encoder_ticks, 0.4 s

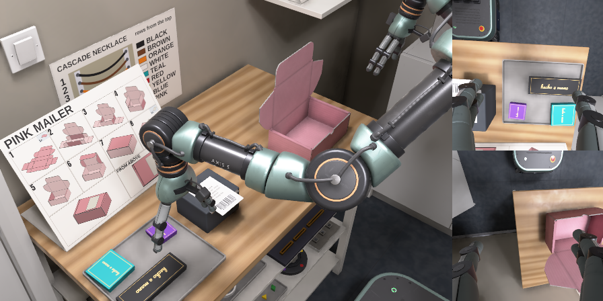R joints -1 10 126 20 -113 -80, 409 -237 209, 17 16 -97, -2 99 16, 126, tips 0 -75 145, 12 73 146, -12 73 146. L joints 17 44 71 40 -99 -103, 446 543 158, -11 0 -99, -1 100 0, 126, tips 0 75 145, 12 -74 146, -12 -74 146. Torso joints 854. Base. Camera -65 971 927, 51 -56 -65, -75 -66 -1
2032,2163,3481,2280,766,1143,126,0,-75,145,12,73,146,-12,73,146,2246,2547,2853,2508,918,876,126,0,75,145,12,-74,146,-12,-74,146,854,0,0,2048

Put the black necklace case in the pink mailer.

2028,2178,3482,2296,774,1152,126,0,-75,146,12,74,146,-12,74,146,2240,2549,2868,2512,914,885,126,0,75,145,12,-74,146,-12,-73,146,854,20,84,2046
